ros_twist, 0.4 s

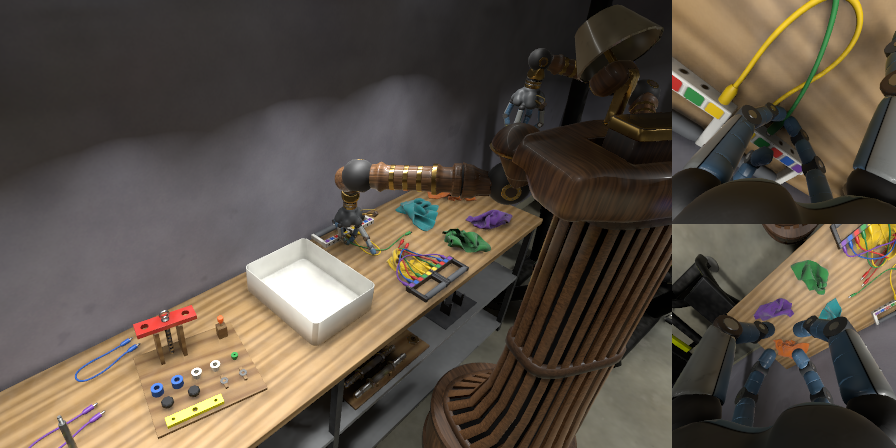R 569 -154 525, 0 0 -100, 81 58 0, 44, tips 0 -32 178, 31 0 179, 0 31 178, -32 0 179. L 657 513 19, 3 -5 -100, -89 -45 0, 163, tips 0 148 155, 11 2 178, 0 -34 132, -11 2 179. Base. Camera -900 1089 1170, 80 -26 -54, -28 -96 5

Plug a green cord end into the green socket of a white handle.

right_twist: {linear: {x: 0.000, y: 0.000, z: 0.000}, angular: {x: 0.00, y: 0.00, z: 0.00}}
right_gripper: {position: 0.044}
right_thumb: {thumb_x: 0.000, thumb_y: 0.000, thumb_z: 0.000}
right_index: {index_x: 0.000, index_y: 0.000, index_z: 0.000}
right_middle: {middle_x: 0.000, middle_y: 0.000, middle_z: 0.000}
right_ring: {ring_x: 0.000, ring_y: 0.000, ring_z: 0.000}
left_twist: {linear: {x: 0.007, y: 0.009, z: 0.001}, angular: {x: 0.00, y: 0.00, z: 0.00}}
left_gripper: {position: 0.163}
left_thumb: {thumb_x: 0.000, thumb_y: 0.000, thumb_z: 0.000}
left_index: {index_x: 0.000, index_y: 0.000, index_z: 0.000}
left_middle: {middle_x: 0.000, middle_y: 0.000, middle_z: 0.000}
left_ring: {ring_x: 0.000, ring_y: 0.000, ring_z: 0.000}
cmd_vel: {linear: {x: 0.000, y: 0.000}, angular: {z: 0.000}}
